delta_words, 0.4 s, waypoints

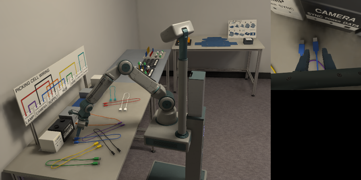R -463 930 1299, -41 91 -3, -10 -1 99, 29. Base. Camera 980, -3 44 90, 100 8 0

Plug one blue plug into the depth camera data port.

R left 14 down 34 near 2 tipleft 1 B500500500
